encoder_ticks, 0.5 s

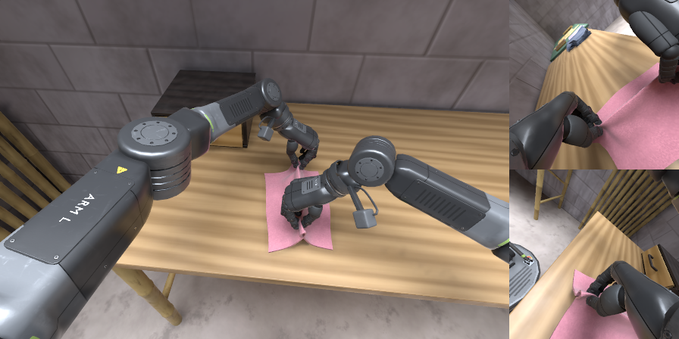R joints 64 39 -67 108 84 -68 -26, 410 -60 65, 0 -4 -100, 5 100 -4, 0, tips 14 36 125, 21 51 126, 5 52 126, -13 48 122, -28 49 109. L joints 87 -5 -100 26 134 -65 -74, 599 -71 65, 0 -5 -100, 5 100 -5, 0, tips 16 -35 125, 21 -50 125, 4 -47 125, -12 -47 122, -28 -48 109. Torso joints 266. Base. Head 6 43. Camera 107 7 556, 68 7 -73, 10 -100 -1
2781,2492,1280,3278,3005,1278,1754,0,14,36,125,21,51,126,5,52,126,-13,48,122,-28,49,109,3041,1996,913,2342,3575,1309,1201,0,16,-35,125,21,-50,125,4,-47,125,-12,-47,122,-28,-48,109,266,0,0,2048,2112,2537

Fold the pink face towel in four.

2852,2479,1300,3297,3036,1200,1816,0,21,79,100,19,26,113,5,39,119,-12,46,121,-27,49,109,3073,2035,1000,2413,3508,1285,1262,0,22,-79,100,18,-24,111,5,-37,119,-12,-47,122,-28,-48,109,266,0,0,2048,2114,2538
